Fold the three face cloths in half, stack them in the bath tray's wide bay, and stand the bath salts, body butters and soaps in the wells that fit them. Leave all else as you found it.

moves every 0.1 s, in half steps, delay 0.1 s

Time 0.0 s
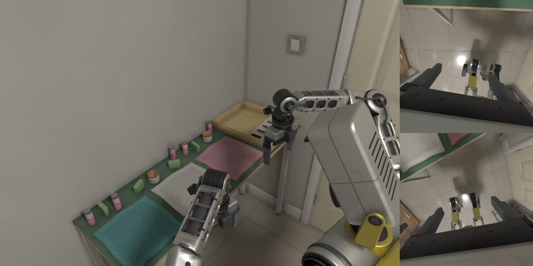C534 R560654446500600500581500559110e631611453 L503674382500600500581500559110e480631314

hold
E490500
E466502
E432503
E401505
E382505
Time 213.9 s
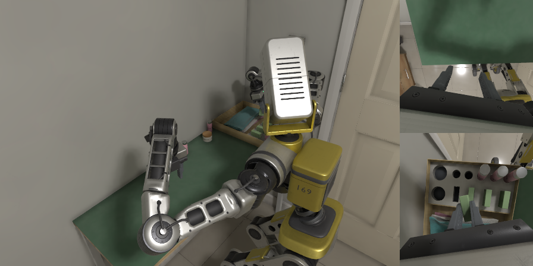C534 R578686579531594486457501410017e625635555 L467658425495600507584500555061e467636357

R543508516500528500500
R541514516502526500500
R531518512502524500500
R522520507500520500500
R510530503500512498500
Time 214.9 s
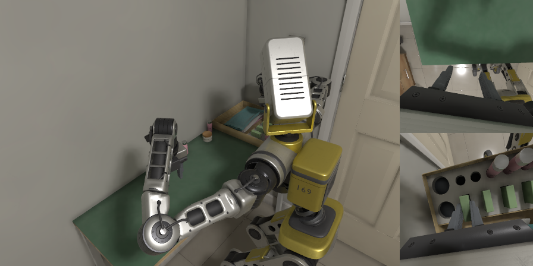C534 R589697583526594478433501426017e633642552 L467658425495600507584500555061e467636357

hold
hold
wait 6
R500502498
R500504498
R500510498
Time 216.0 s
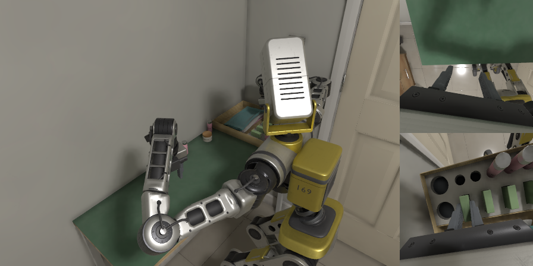C534 R589699583526594478433501426017e633642552 L467658425495600507584500555061e467636357

R500514500
R500512500
R500510500
R500508500
R500508500
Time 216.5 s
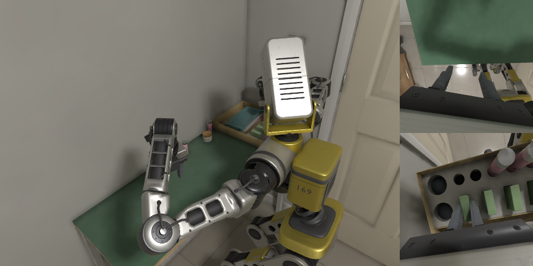C534 R589702582526594478433501426017e633642552 L467658425495600507584500555061e467636357

R500510500
R500510500
R500508500
R500508500
hold
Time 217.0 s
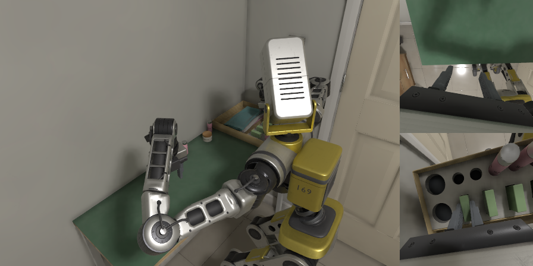C534 R589704582526594478433501426017e632642552 L467658425495600507584500555061e467636357

hold
hold
R500500500500500500510
R500500500500500500508
hold
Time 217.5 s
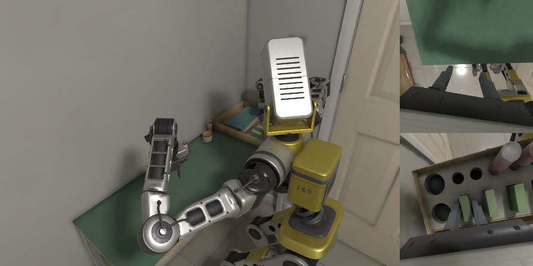C534 R589704582526594478433501426027e632642552 L467658425495600507584500555061e467636357

hold
R500496500
R498490502
R496480502
R496466504
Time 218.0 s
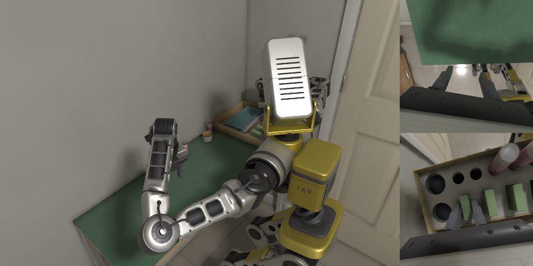C534 R589703583526594478433501426025e632642552 L467658425495600507584500555061e467636357

R496460504
R496464504
R496474504
R498488502
hold
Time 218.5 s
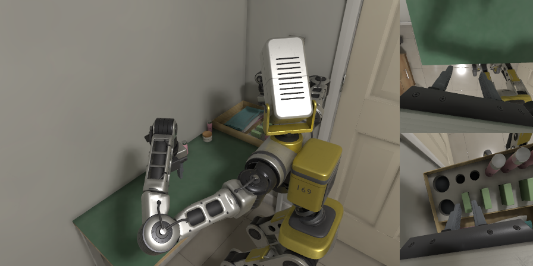C534 R588694584526594478433501426025e631641553 L467658425495600507584500555061e467636357

R500500500
hold
R498498500
R496498498500496500500
R492492496500492502503
R488486493500486502500
R482482493500480502500
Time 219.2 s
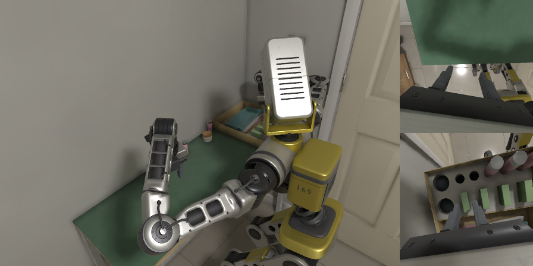C534 R586693583526594479437500422028e631641553 L467658425495600507584500555061e467636357

R476478491502476502503
R473474487502470502506
R471476484500468504500
R469482484500466504503
R469488484500466502500
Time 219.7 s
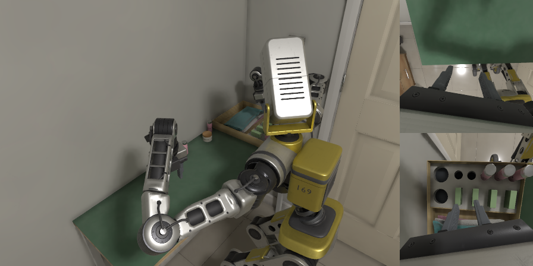C534 R580687580528595487458500409037e629639554 L467658425495600507584500555061e467636357

R467490484500466500500
R467490484500466500500
R469492482500464500505
R469494482500464500500
R467494480500466500500
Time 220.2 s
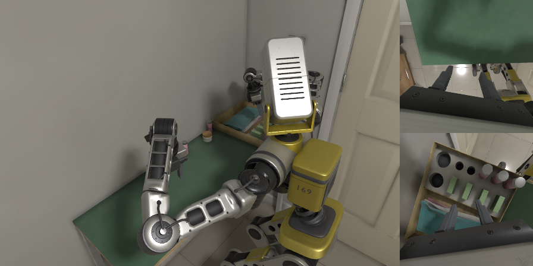C534 R571685575531595497490500400042e624636556 L467658425495600507584500555061e467636357

R467494480500466500500
R467494482500466500505
R467494482500466500500
R467494480498466500500
R467496480498466500500
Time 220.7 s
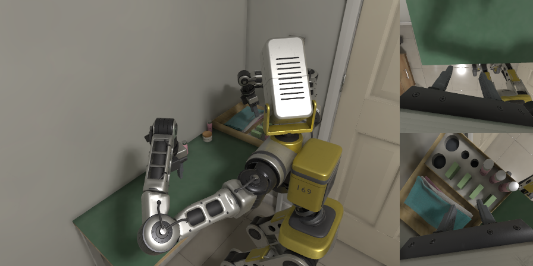C534 R562683570530595507522500403047e618633558 L467658425495600507584500555061e467636357

R467496482500464502505
R467496482500464502500
R467498482500466500500
R467498484500466500500
R467498484500466500505
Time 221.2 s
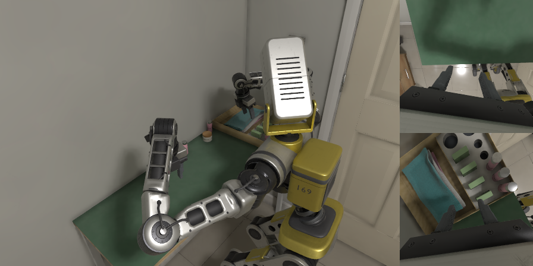C534 R553682565526595516553500415052e611630559 L467658425495600507584500555061e467636357

R467498484500466500500e478482501
R467498486500466500503
R467498488500464500500
R467500488500464500500
R467500488500466502500
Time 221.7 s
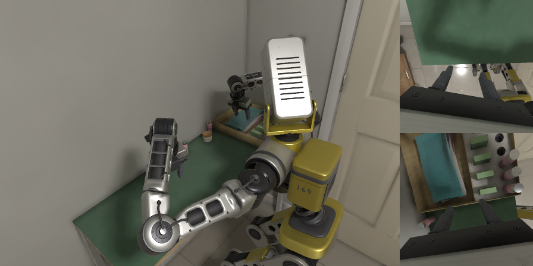C534 R544682561520595524578500437060e605627559 L467658425495600507584500555061e467636357

R465500488500466502500
R465500488500466500500
R463500486502466500500
R463502486502466500500
R463502486500464500500
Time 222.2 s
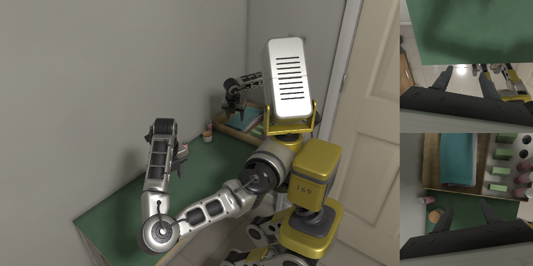C534 R534682558511595530594500465060e599626560 L467658425495600507584500555061e467636357

R463502488500464500500
R463502488502466500500
R461504488502466500500
R460504490500466502503e480494497
R462504492500466502500
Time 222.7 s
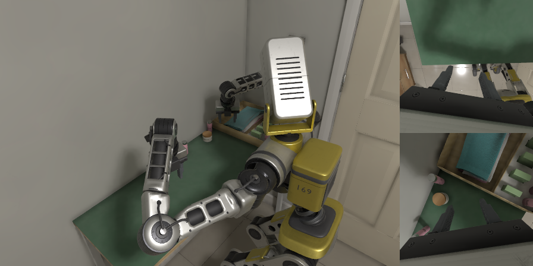C534 R524683555501595532600500497060e592625559 L467658425495600507584500555061e467636357

R462504494502464500500
R462506496502464500500
R462506498500466500500
R464506500500466500500
R466508504502466500500
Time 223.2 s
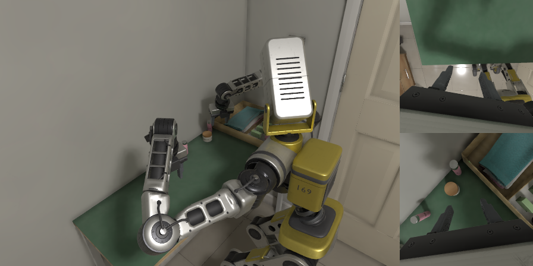C534 R514684553490594531595500530063e588625559 L467657425495600507584500555061e467636357

R468508508502466502500
R472508509500468502500
R475508511500472500500
R475512515500478500500
R477520519500484500500
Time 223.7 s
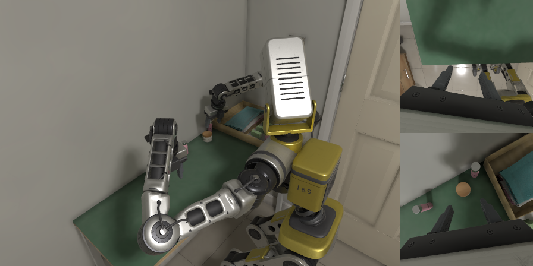C534 R506686556481594528583500556063e586627559 L467658425495600507584500555061e467636357

R479530521500490500500
R483534521
R487534517e488506499
R491528514e490504499
R493518510
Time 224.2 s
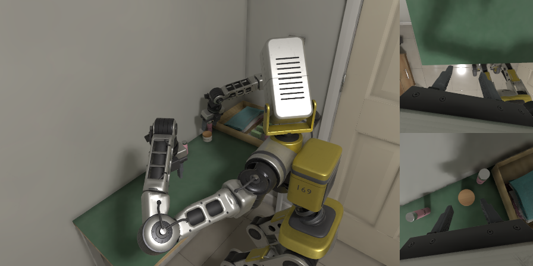C534 R501695561479594527579500561063e582630560 L467657425495600507584500555061e467636357

R496512506
R498506504
hold
hold
hold
R498506502
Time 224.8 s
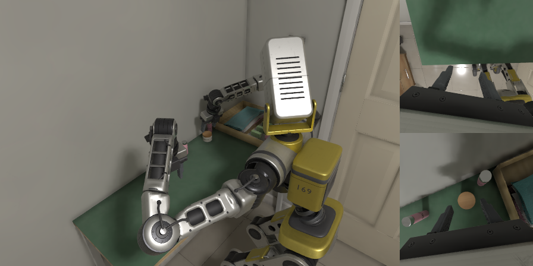C534 R500696562479594527579500561063e581631560 L467658425495600507584500555061e467636357

R496512504
R494522508502500500500
R493530510
R494534508
R496532506
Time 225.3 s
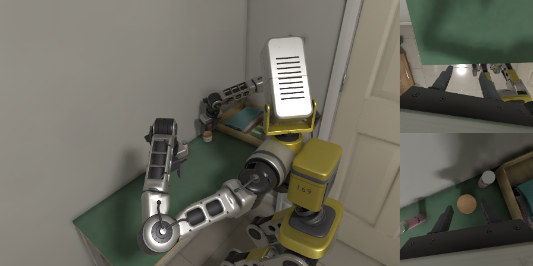C534 R499702564479594527579500561063e580633560 L467658425495600507584500555061e467636357

R496526504
R498522502
R498514502
R500508502
hold
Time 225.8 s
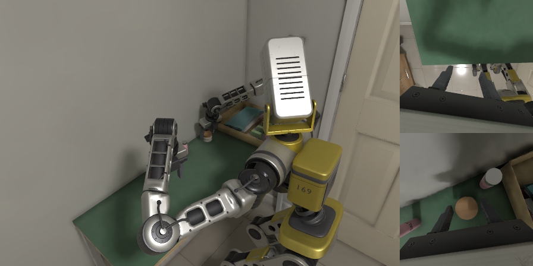C534 R498708565479594527579500561063e578636560 L467658425495600507584500555061e467636357

hold
R500500500500500500493
hold
hold
R500500500500500500493
hold
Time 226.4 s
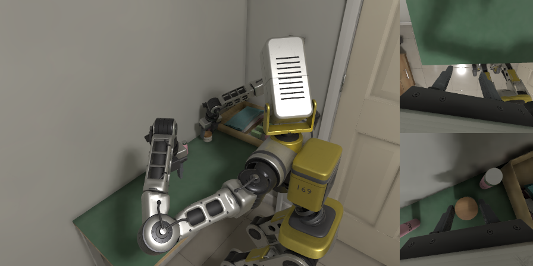C534 R498708565479594527579500561056e578637560 L467658425495600507584500555061e467636357

R500500500500500500493
hold
R500500500500500500493
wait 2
R500492500
R502482500
R502466498
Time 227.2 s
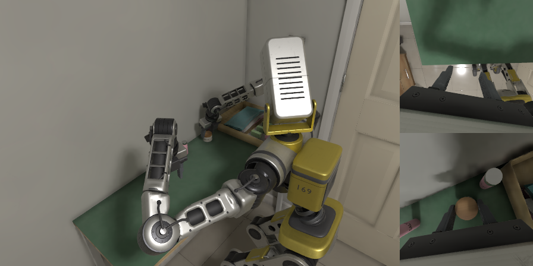C534 R498708565479594527579500561049e578636560 L467658425495600507584500555061e467636357

R506452494500502500500
R524438491500510500500
R549434489500518500500
R569444492500522500500
R582458494500528500500
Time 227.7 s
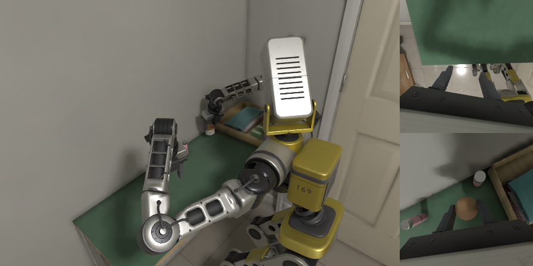C534 R503694563481594529583500555049e584631560 L467658425495600507584500555061e467636357

R586472501500532500500
R584482506500534498500e562494499
R583488512498536498500e562500497
R585490517498536500500e564504493
R587492521500536500500e569512492
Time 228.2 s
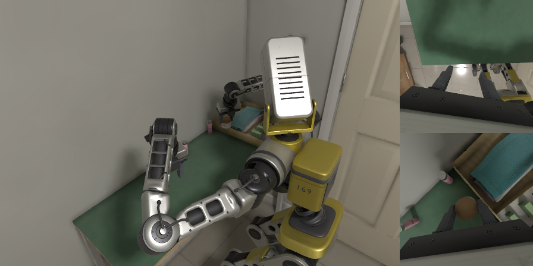C534 R526687564490594533596500529049e602629560 L467658425495600507584500555061e467635357

R587492523500536498500
R585494523500536498500 L500500500
R585496523500536500500
R587498523500536500500
R587498525500536498500
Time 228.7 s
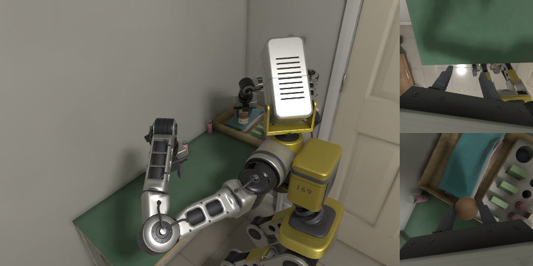C534 R549685569501594534600500496049e620634557 L467658425495600507584500555061e467636357

R585500525500534498500
R583502526500534500500
R583502528500536500500
R583500528500536498500
R585500527500536498500
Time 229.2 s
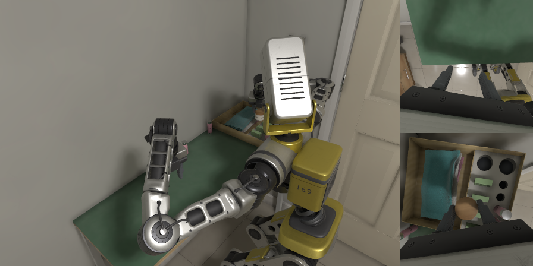C534 R572685577512594532593500463049e636643550 L467658425495600507584500555061e467636357

R585502527502536500500
R585502523500534500500e536536466
R583502518500532498500e536528466
R582506510500528500500e538518460
R580510504500522500500e536510458
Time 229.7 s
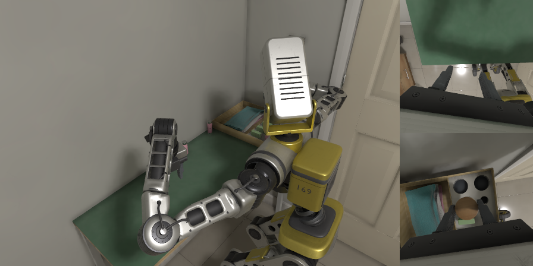C534 R595685583522594526576500436049e647652541 L467658425495600507584500555061e467636357

R570512502500518500500e536500458
R560518501500516498500e528488465
R540526500500512498500e523482473
R520534503e513490485
R506532502500502500500
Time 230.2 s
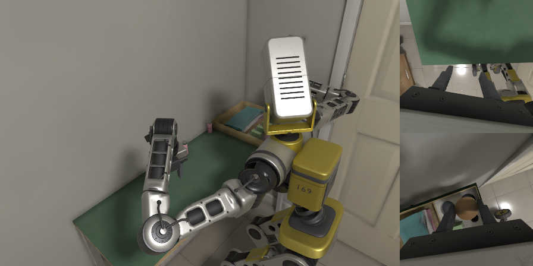C534 R613691584527594522564500423049e656650530 L467658425495600507584500555061e467636357

R500526502
R500520500
R500512500
hold
hold
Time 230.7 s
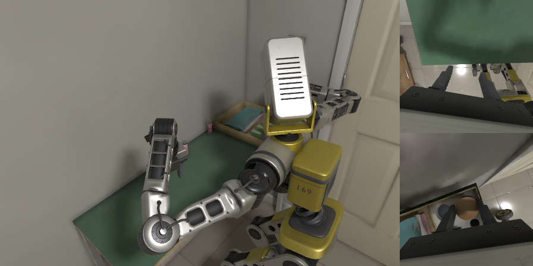C534 R613697584527594522564500423049e657650529 L467658425495600507584500555061e467636357

hold
hold
R500500500
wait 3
R500502502
R500504502
R500508502
R500510502
R500510500
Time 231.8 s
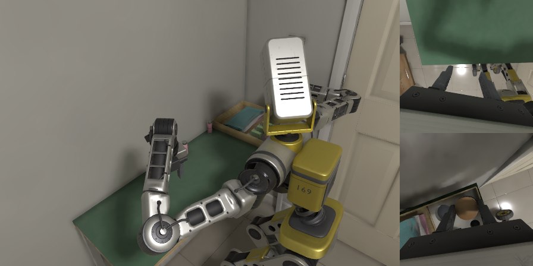C534 R613698584527594522564500423049e657650530 L467658425495600507584500555061e467636357

R500508500
R500508500
R500508500
R500510500
R500510500
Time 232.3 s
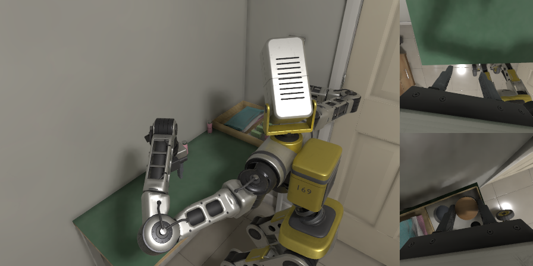C534 R613701585527594522564500423049e657650530 L467658425495600507584500555061e467636357

hold
hold
hold
R500500500500500500510
R500500500500500500507
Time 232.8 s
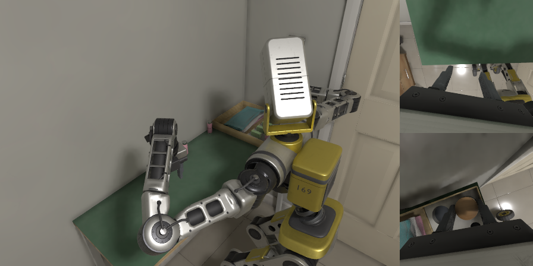C534 R613702585527594522564500423051e657650530 L467658425495600507584500555061e467636357

hold
hold
R500496498
R498490498
R496480498
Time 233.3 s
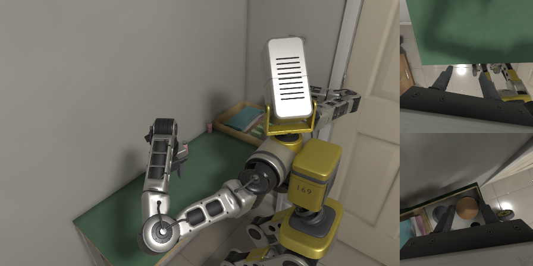C534 R613701584527594522564500423056e657650530 L467658425495600507584500555061e467636357

R494468496
R494462496e498508502
R496462496e498502504
R498474498e498494504
R498488498
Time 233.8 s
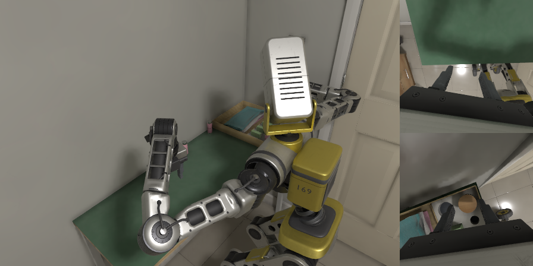C534 R612693583526594522564500423056e656650530 L467658425495600507584500555061e467636357

R498496500
hold
hold
R494496500
R484492501500496500500
R468484500502492500500
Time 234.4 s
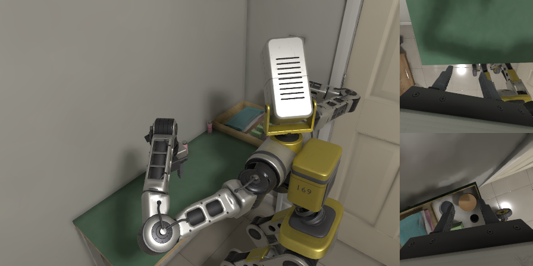C534 R611691583527594522564500423056e656649531 L467658425495600507584500555061e467636357

R454478500502488500504
R436472497500482500500
R422470492500476500500
R413476481500470500500
R409486471500466500500
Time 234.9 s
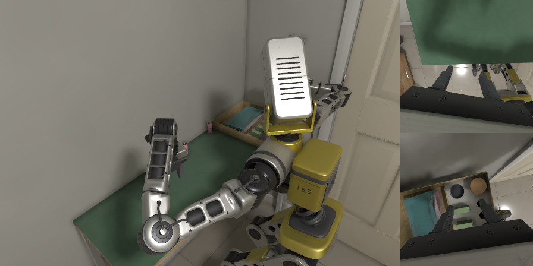C534 R595685582522594527576500435060e649647539 L467658425495600507584500555061e467636357

R410492465500464500500
R410494461500464500500
R410494457500466500500
R410494453500466500500
R411494449500464500500
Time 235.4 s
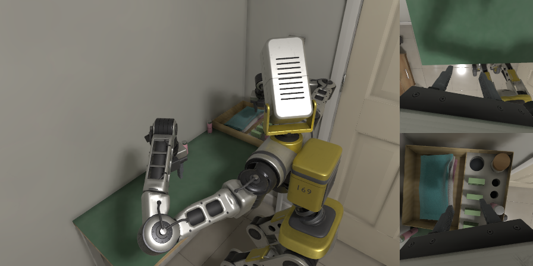C534 R570682572513593533593500463060e636643550 L467658425495600507584500555061e467636357

R409496447500464502503e430480532
R409496447500464502500e426476530
R411496445500464500500e417474526
R411498443500464500500
R409498443500464500500
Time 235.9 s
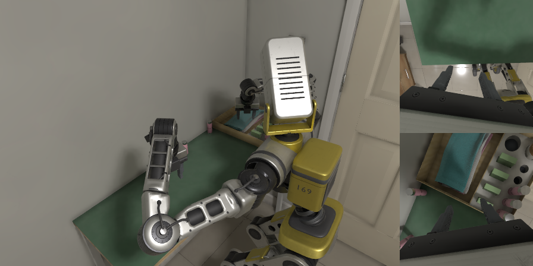C534 R546681557502593536600500496063e616638559 L467658425495600507584500555061e467636357

R409498441500464500500
R411500441500464500500
R409500441500464502500
R409500441500466502500
R411500441502468502500
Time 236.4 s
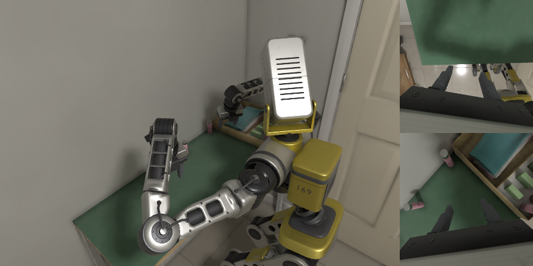C534 R521681541490593535596500529063e590634561 L467658425495600507584500555061e467636357

R411500439502468502500
R413502437500468502500e415490473
R413504435500470502500
R413504433502472502500
R415504433502472502500
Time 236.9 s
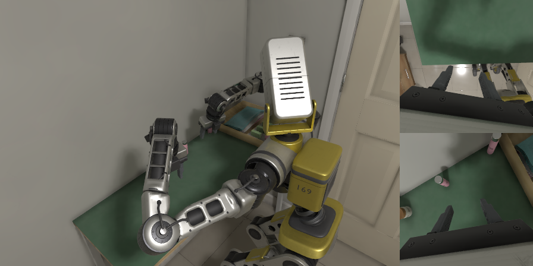C534 R497681524479593531583500555063e566632555 L467658425495600507584500555061e467636357

R415504433500470502500
R415504433500470502500
R413506433500470502500
R413508433502470502500
R413510437502468502500
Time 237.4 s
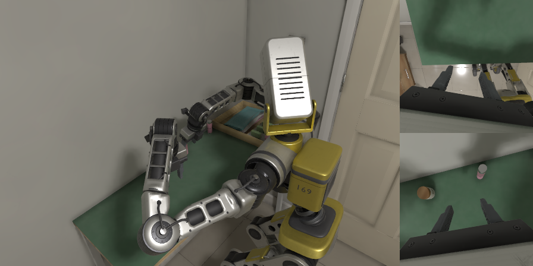C534 R474683506471592525565500576063e546633542 L467658425495600507584500555061e467636357

R413510439502466502500
R417512446500466502500
R422514452500466502500
R432514464500468502500
R441514477502472504500
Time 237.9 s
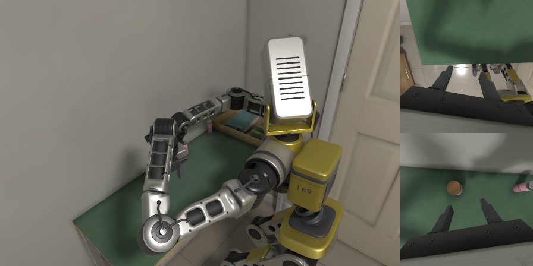C534 R452686491464592516539500592063e532636525 L467658425495600507584500555061e467636357

R450520489502480502500
R458526498500486502500
R466532502
R474536507
R482532507
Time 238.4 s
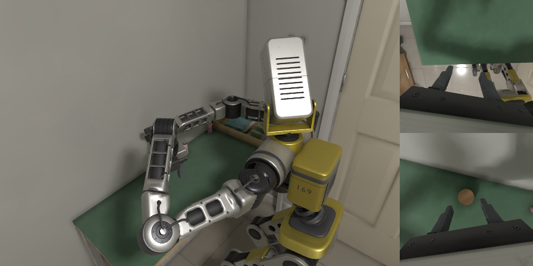C534 R440693489461591511526500597063e526641516 L467658425495600507584500555061e467636357

R486526505
R490516505
R494510504
hold
hold
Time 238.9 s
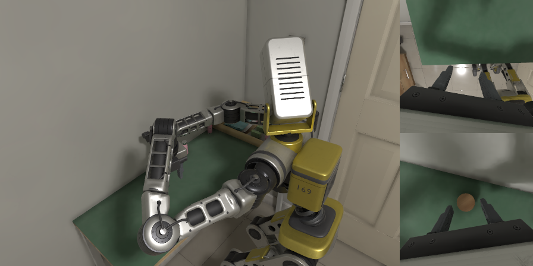C534 R437698490461591511526500597063e525645513 L467658425495600507584500555061e467636357

R500500500
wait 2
R498504500
R496510500
R494522500500498500500
R492528500
R492532500
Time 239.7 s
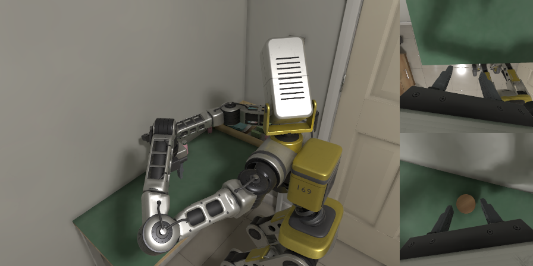C534 R436702490460591510525500597063e525646512 L467658425495600507584500555061e467636357

R494530500
R494524502
R496520500
R498514500
R500508500
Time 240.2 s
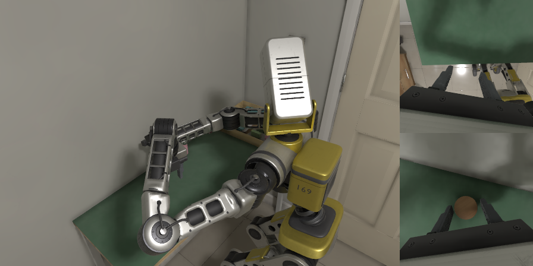C534 R435708490461591510525500597063e524650509 L467658425495600507584500555061e467636357

hold
hold
hold
R500500500500500498493
hold
hold
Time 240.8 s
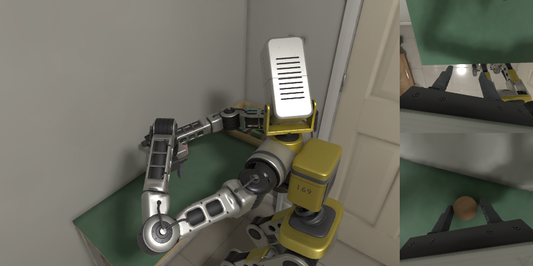C534 R435709490461592510525500597056e524651508 L467658425495600507584500555061e467636357

R500500500500500500493
hold
R500500500500500500493
hold
R500500500500500502493
